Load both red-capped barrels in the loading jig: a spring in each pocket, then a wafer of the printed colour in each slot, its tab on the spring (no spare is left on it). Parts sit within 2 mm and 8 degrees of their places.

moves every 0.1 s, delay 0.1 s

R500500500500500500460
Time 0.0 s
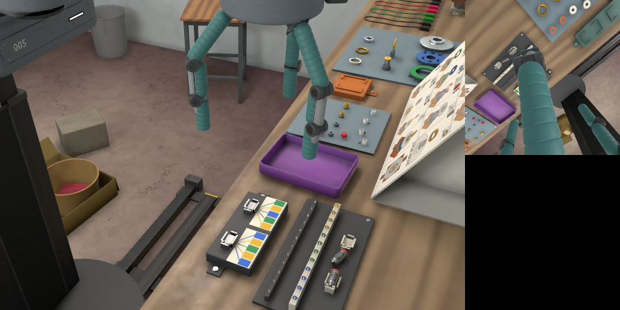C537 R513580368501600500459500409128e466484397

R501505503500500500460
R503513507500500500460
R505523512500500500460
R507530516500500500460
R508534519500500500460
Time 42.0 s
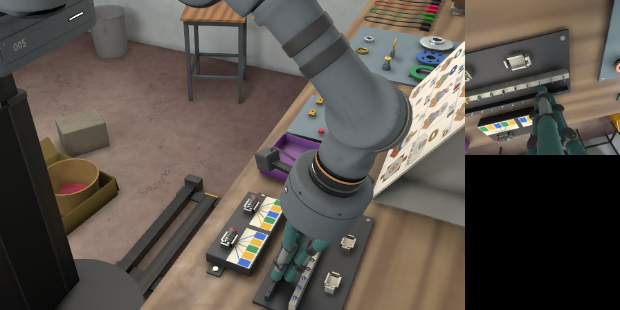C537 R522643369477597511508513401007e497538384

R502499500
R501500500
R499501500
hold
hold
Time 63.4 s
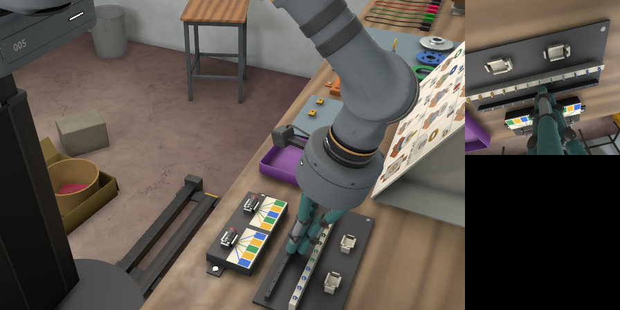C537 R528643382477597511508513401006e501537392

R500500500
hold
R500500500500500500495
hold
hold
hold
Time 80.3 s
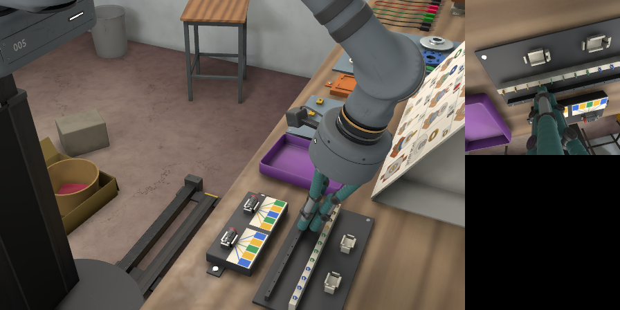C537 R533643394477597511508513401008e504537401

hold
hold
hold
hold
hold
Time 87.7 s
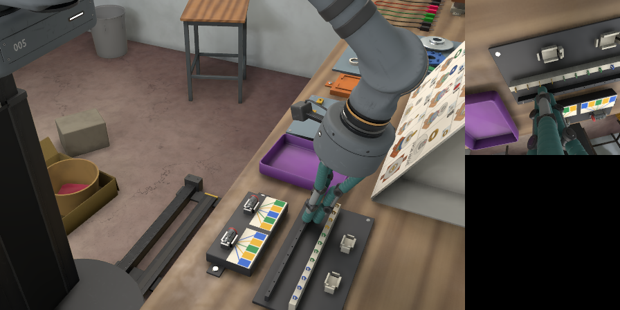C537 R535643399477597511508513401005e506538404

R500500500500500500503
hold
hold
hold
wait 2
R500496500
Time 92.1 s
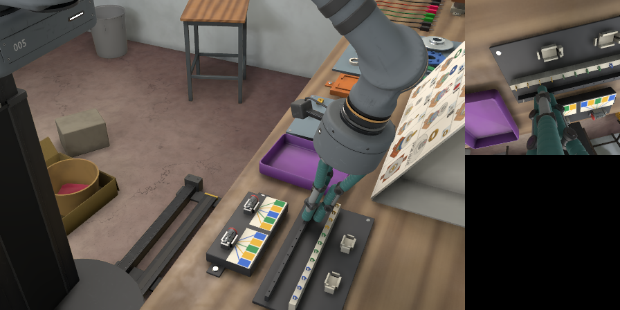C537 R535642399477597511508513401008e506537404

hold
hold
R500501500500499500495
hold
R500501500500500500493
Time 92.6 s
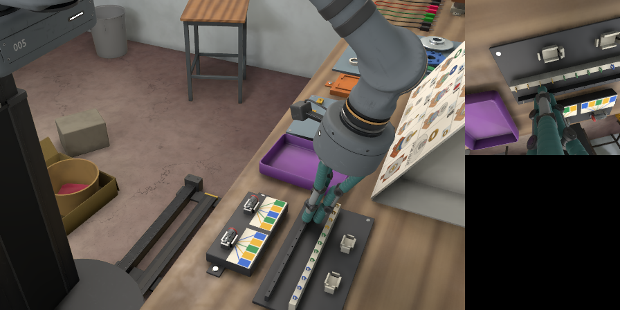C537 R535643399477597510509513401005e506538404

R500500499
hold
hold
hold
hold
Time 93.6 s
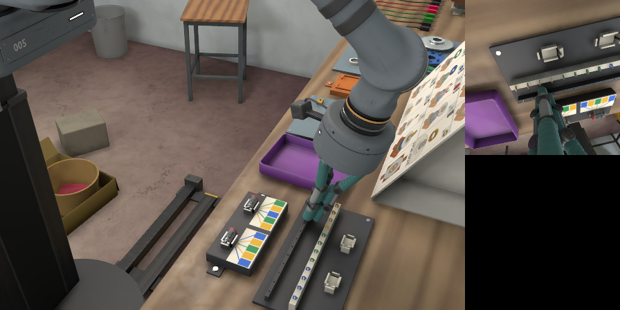C537 R535642399477597510508513401002e506538404

R464487510503500499500
R454488512504500498500
R453492512505500499500
R467497509
R483500505502500501500
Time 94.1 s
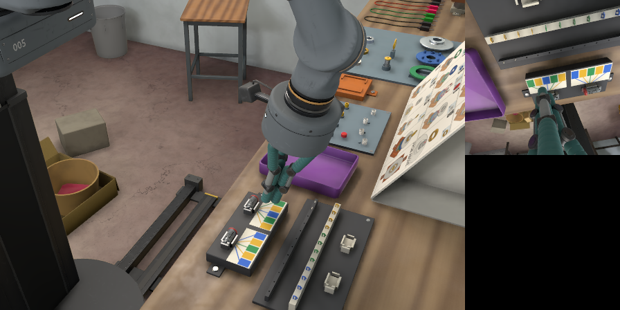C537 R515636403481597516509518402002e498516401

R494503503
R498505501
R500505500
hold
R500501500
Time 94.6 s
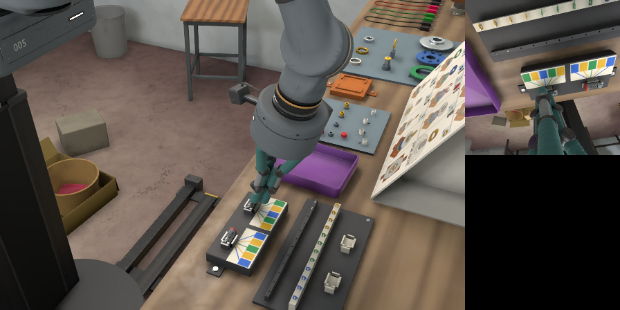C537 R514638404480597516509518402002e498517401

hold
hold
hold
R499502500
R499503501
R499502501
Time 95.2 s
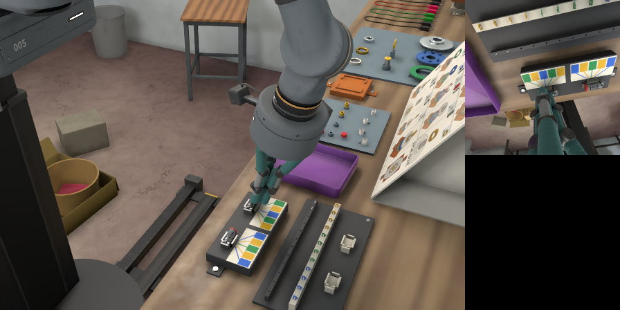C537 R514638404480597516509518402002e498517401

hold
R499500500
hold
hold
hold
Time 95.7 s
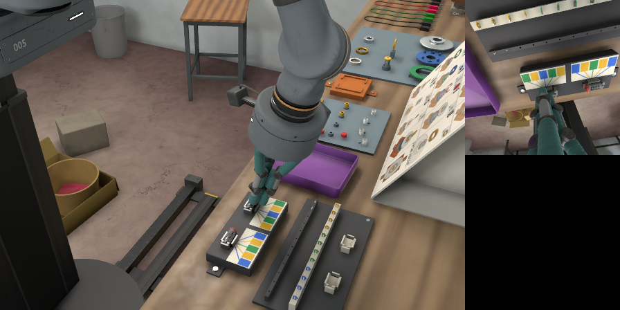C537 R513639404480597516509518402002e499517401

hold
R500500500500500500510
R500500500500500500503
hold
hold
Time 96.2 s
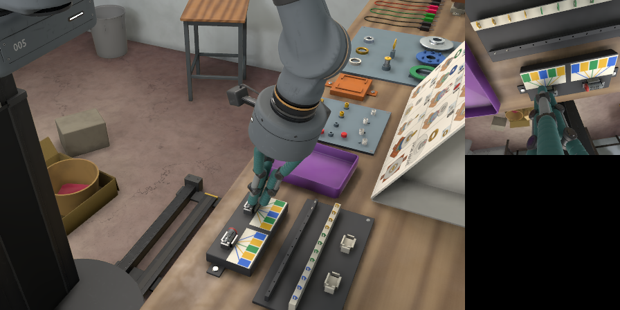C537 R513638404480597516509518402009e498517401

hold
hold
R500497500
R502494500
R509494499498500499500
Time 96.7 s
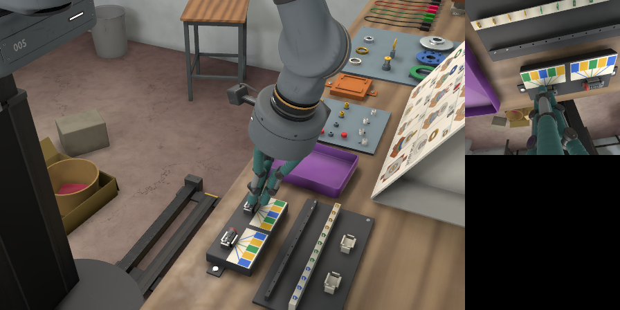C537 R513637404480597516509518402008e498516401

R517496498496500499500
R522497497494500498500
R522497497494500498500
R515498498496500499500
R507499499498500499500
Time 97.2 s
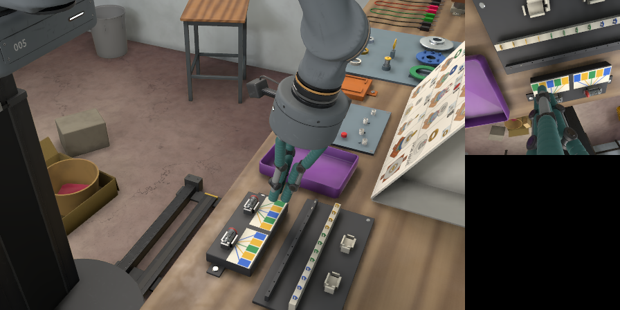C537 R523635403483598509509511401008e500517405

hold
hold
R500500500
hold
R504500500
R520500500498500496500
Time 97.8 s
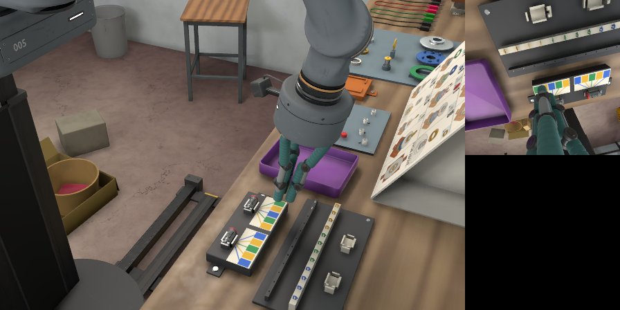C537 R524635403484598508509509401008e500517406

R539501500496500492500
R550504501494500490500
R550507500494500490500
R535507500496500492500
R518505499498500495500
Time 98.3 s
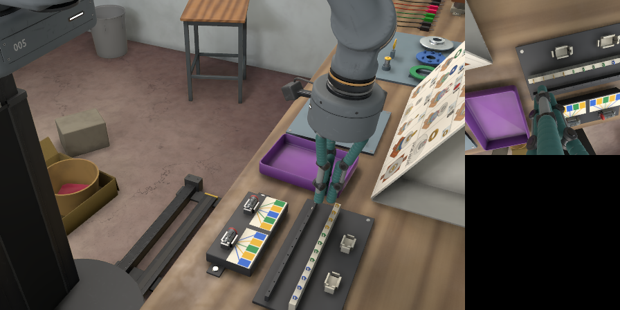C537 R545637404497600501510501400008e505524412

R506505499
R502507500
R501507500
R500505500
hold
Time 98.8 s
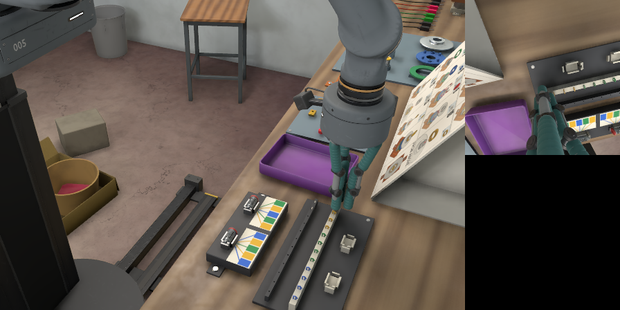C537 R547640404500600500510500400008e505526412

hold
hold
hold
R500500500500500500492
hold
hold
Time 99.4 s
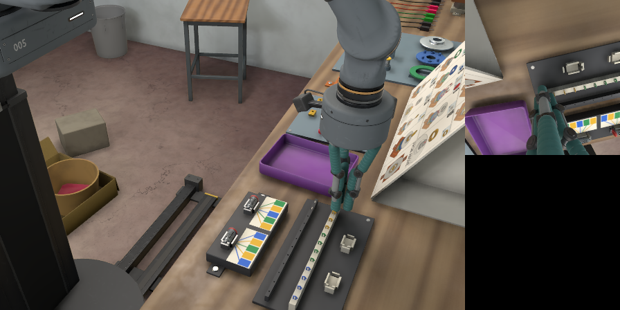C537 R547641404501600500510500400007e505526412

hold
hold
hold
hold
hold
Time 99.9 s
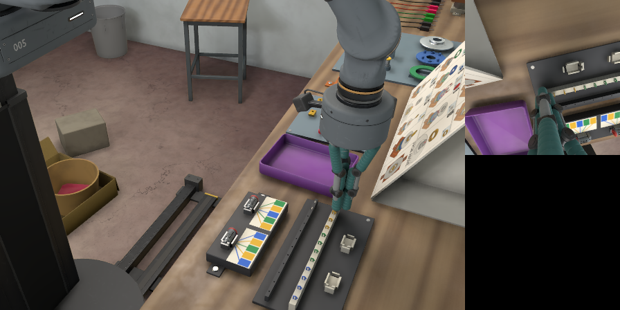C537 R547641404500600500510500400002e505526412

hold
hold
R500493500
R498487500
R488488500
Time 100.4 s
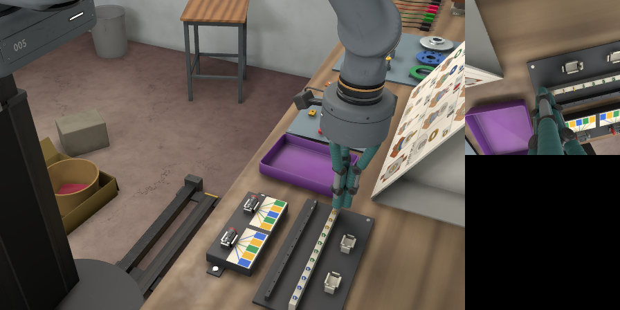C537 R547639404501600500510499400002e505525412

R476492501
R464494501
R454494502
R449495502
R449496502
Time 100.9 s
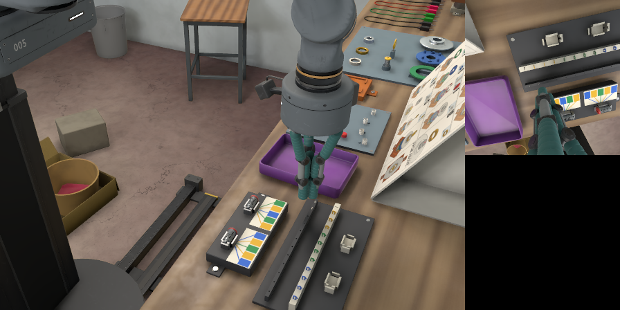C537 R530635404502600499510499400002e499512411

R457499502
R467500502
R479501501
R490502500
R496504500
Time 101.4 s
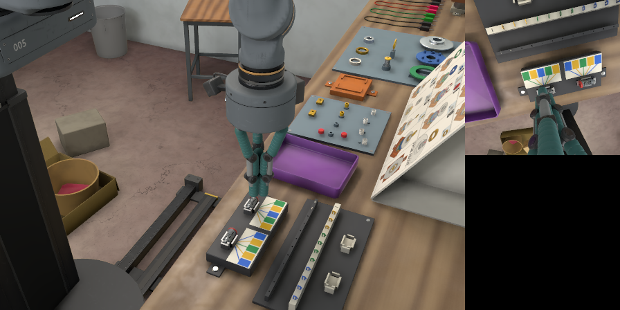C537 R512634404501600499510499400002e493504408

R499505500
R500504500
hold
R500501500
hold
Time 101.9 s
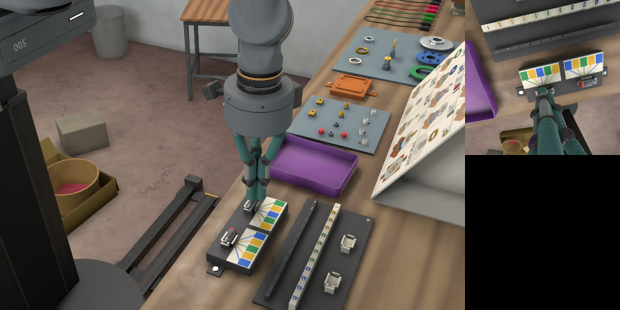C537 R512636404500600499510499400002e494506408

hold
hold
hold
R500500500502500499500
R500500500503500498500
hold
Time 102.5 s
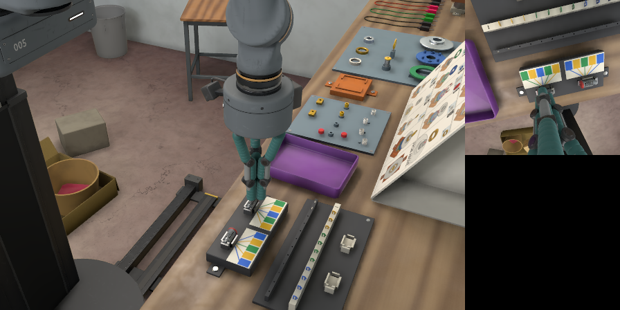C537 R512636404501600501510501400002e494506407

hold
hold
hold
hold
hold
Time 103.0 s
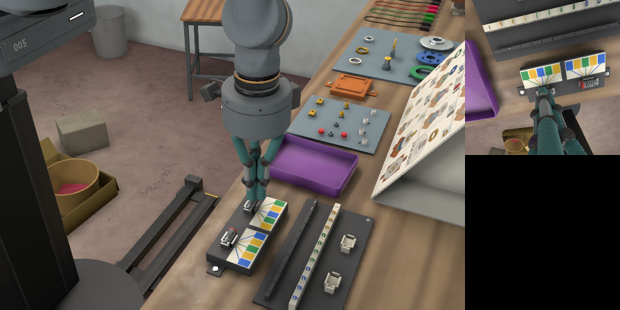C537 R512636404502600502510502401002e493506406

R500500500500499500500
hold
R501502500500499500500
R500503500
R500502500
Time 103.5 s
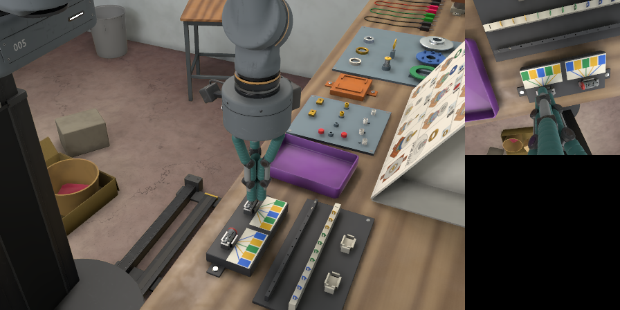C537 R512636404502600502511502401002e493506406

hold
hold
R500500500
R500499500
R499498500
hold
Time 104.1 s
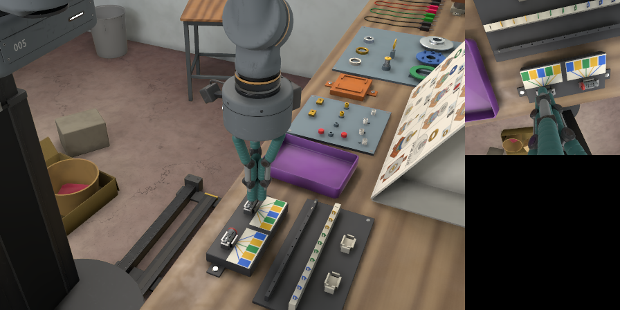C537 R512636404502600502511502401002e493506406

hold
hold
R501500500
hold
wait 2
R500502500
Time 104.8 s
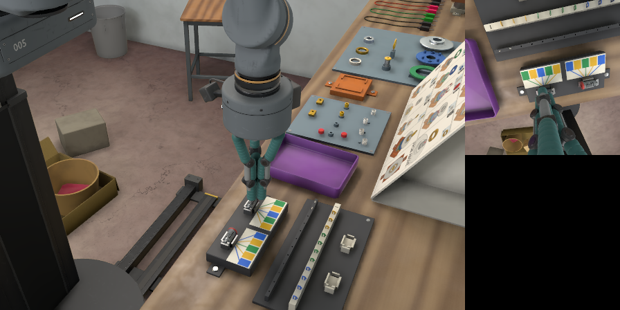C537 R512636404502600502511502401002e493506406

R500503500
R500503500
R500501500
hold
hold
R499500500
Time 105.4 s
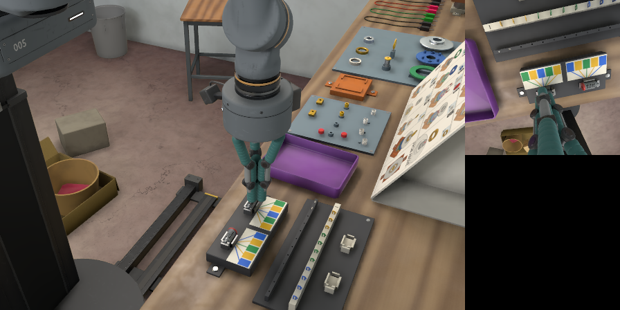C537 R512637404502600502511502401002e494507406

R498501501
R498502501
R499503500
R500503500
hold
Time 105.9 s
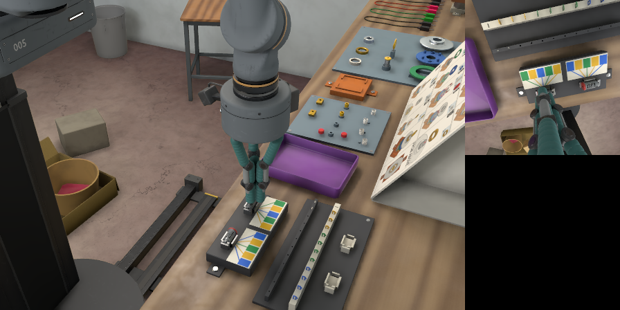C537 R512638404502600502511502401002e494507406

hold
hold
R500499500500500500510
hold
R500500500500500500504
hold
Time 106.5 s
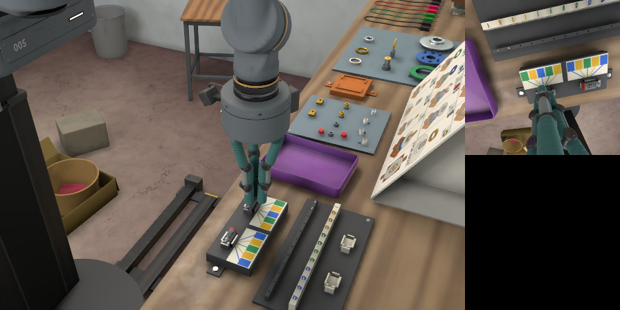C537 R512638404502600502511502401013e494507406

hold
hold
hold
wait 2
R500496500
R502493500
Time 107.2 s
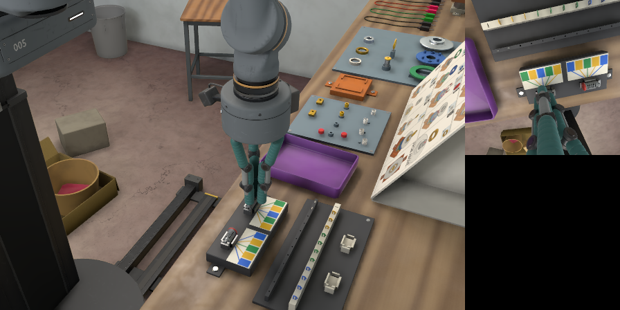C537 R512637404502600502511502401008e494507406

R511494499
R522497496
R535499494499501501500
R544501493
R548503492
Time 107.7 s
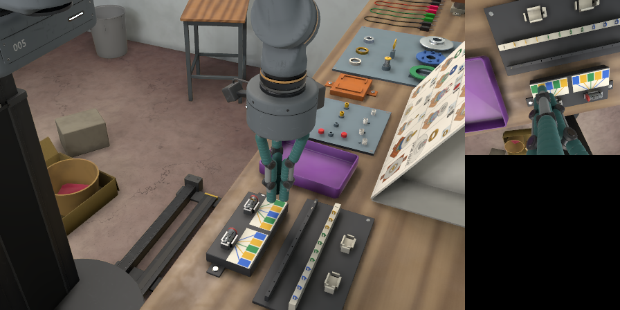C537 R523635403501600502511501401008e495508407

R547504492499500500500
R541504493498500500500
R532504495
R520503497499501499500
R510503498
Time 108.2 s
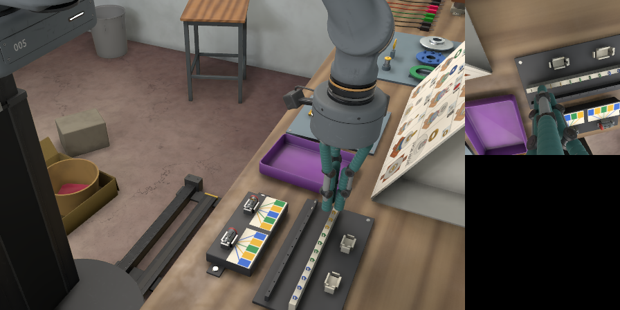C537 R544637400500600500510500401008e503521409

R504505499
R501507499
R501506500
R500504500
R500502500
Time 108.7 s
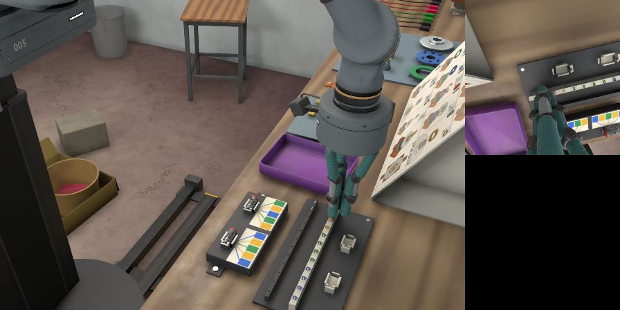C537 R546640400500600500510500400008e504525409

hold
hold
R500500500500500500492
hold
hold
hold
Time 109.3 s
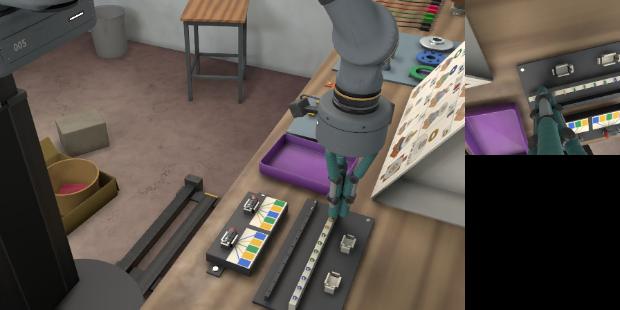C537 R545641400501600500510500400003e504525409

hold
hold
hold
hold
hold
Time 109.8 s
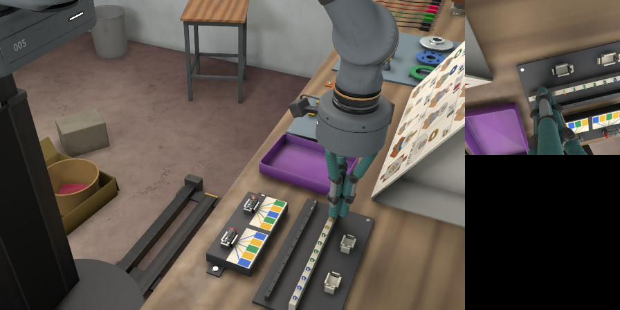C537 R545641400501600500510500400002e504525409

hold
R500493500
R499487500
R489487501
R476492503
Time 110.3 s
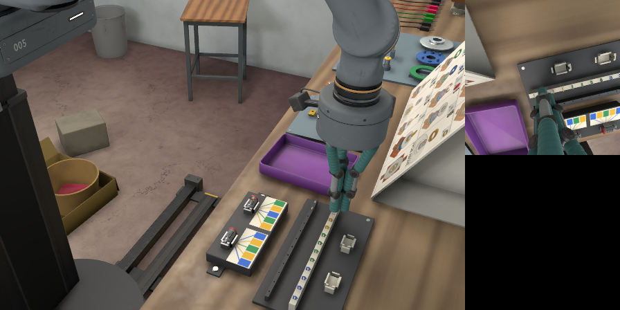C537 R544637400501600500510499400002e503521409

R464494504
R455494504
R451495504
R451497505
R458499505
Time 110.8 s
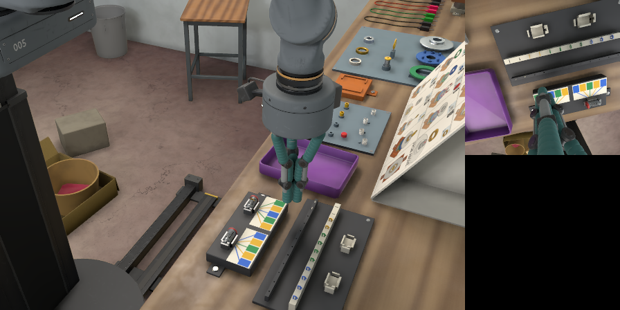C537 R524634401502600499510499400002e497509408

R467500504
R480501502
R490501501
R497503500
R499505500
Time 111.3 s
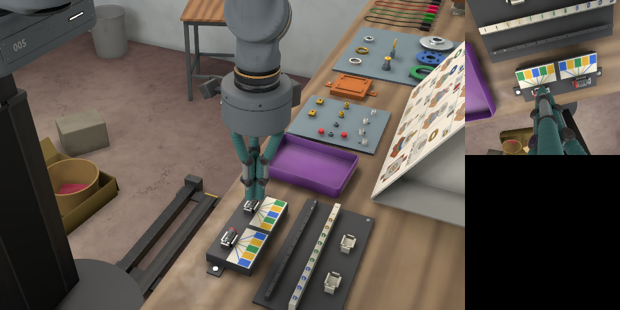C537 R511634402501600500510500400002e493505406

R500505500
hold
hold
hold
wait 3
R500500500499500501500
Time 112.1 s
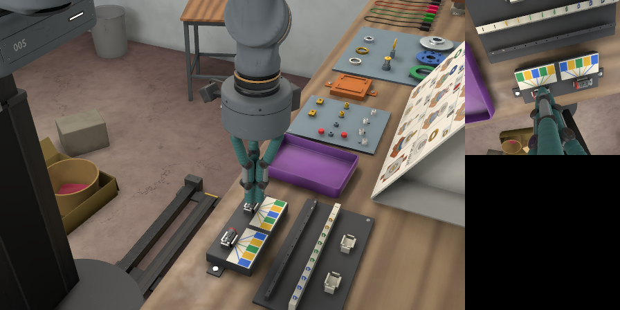C537 R511636402501600500509500400002e494506406

R500500500498500501500
hold
R500500500499500500500
hold
hold
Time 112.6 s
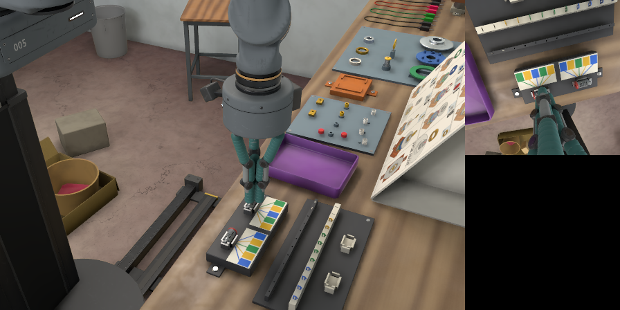C537 R511636402500600497509498400002e494506407

hold
R500500500500498500500
R500500500500496500500
R500502500500496500500
R500504500
hold
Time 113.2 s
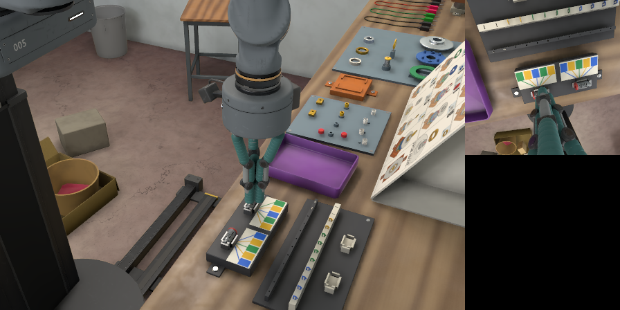C537 R511636402500600497514497401002e494506407

hold
hold
R501500500
R501498500
R500498500
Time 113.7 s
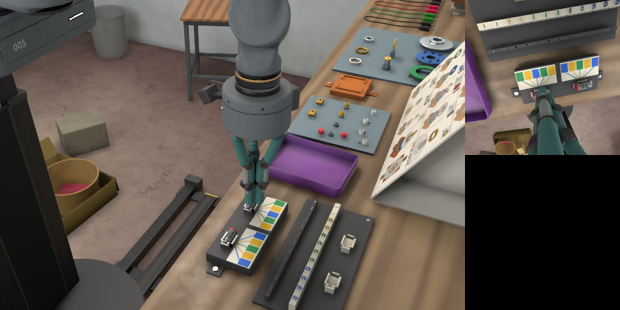C537 R511636402500600497514497401002e495506407

hold
hold
hold
hold
hold
R500500500499500500500
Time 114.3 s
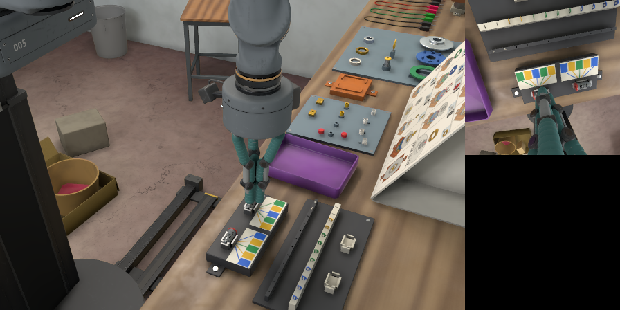C537 R511636402500600497514497401002e494506408

hold
hold
hold
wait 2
R500500500500501500500
R500500500500502500500
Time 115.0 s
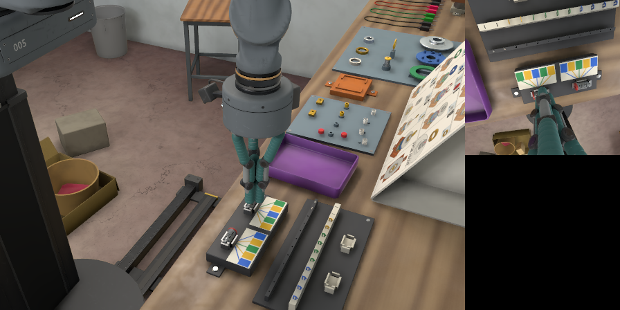C537 R511636402500600497514497401002e494506408

R500502500
R500504500
hold
hold
hold
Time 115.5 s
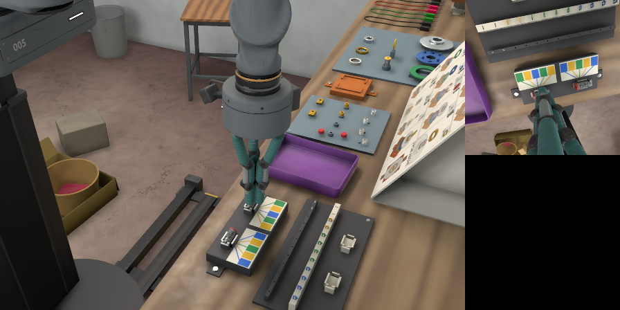C537 R511636402500600497512497401002e495506408

R500500500
R500498500
hold
R500499500
hold
hold
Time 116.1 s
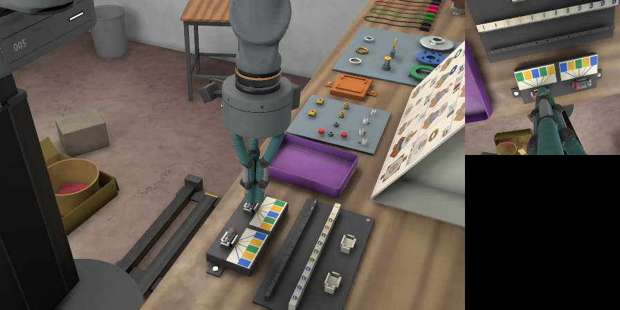C537 R511636402500600497512497401002e494506408

hold
R500500500500502500500
hold
R500502500
R500504500500501500500
hold
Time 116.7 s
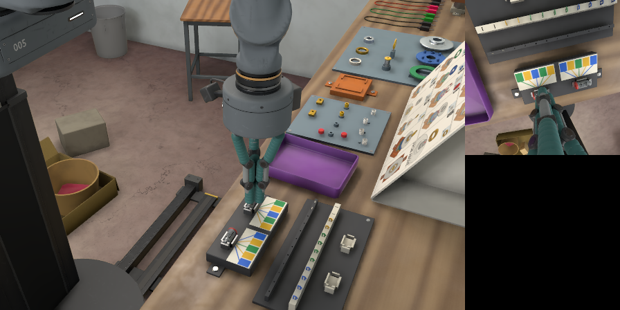C537 R511636402500600497510497401002e495506408

hold
hold
R499500501
R498501501
R499502501
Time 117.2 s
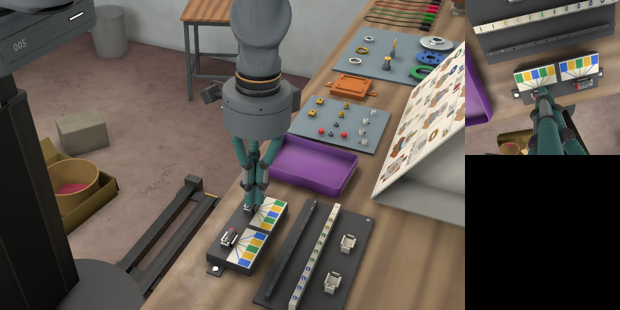C537 R511637402500600497509497401002e495507408

R499503500
hold
hold
hold
R500500500500500500510
hold
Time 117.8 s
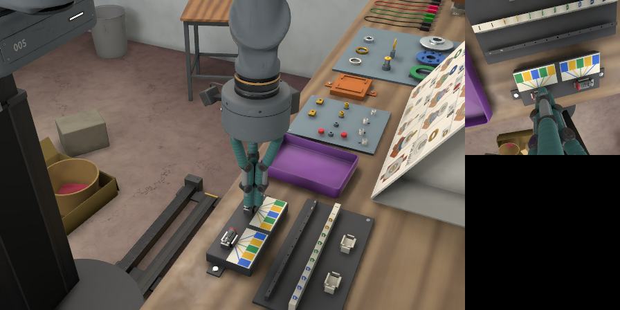C537 R511638402500600497510497401002e495507408

hold
hold
hold
R499501501500500500493
hold
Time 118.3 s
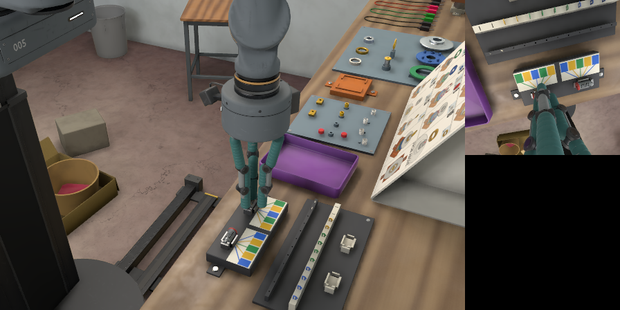C537 R511638402500600497510497401015e495507408

hold
hold
hold
R501496500
R502493499
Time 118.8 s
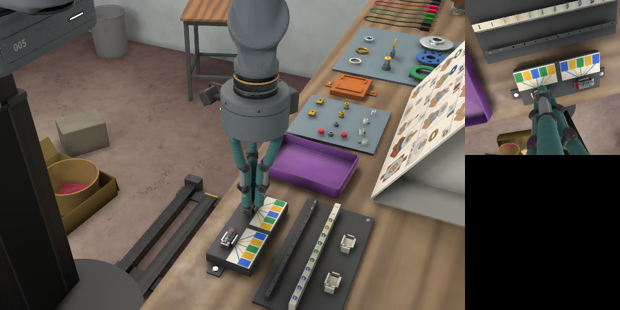C537 R511638402500600497510497401008e495507408

R511494497
R522497494501500500500
R535500492
R543501490501500500500
R546503489
